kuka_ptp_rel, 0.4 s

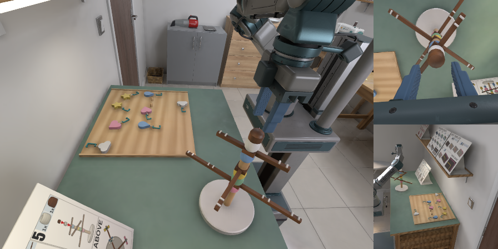R joints -11 52 91 73 126 -101 -92, 389 431 375, 1 0 -100, 0 100 0, 45. Torso joints 544. Base. Camera 586 721 597, -10 -76 -64, -99 6 8

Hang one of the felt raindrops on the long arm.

PTP_REL {A1 5.03, A2 -2.67, A3 -2.18, A4 7.23, A5 -5.48, A6 5.14, A7 4.57}
GRIP(36.1)
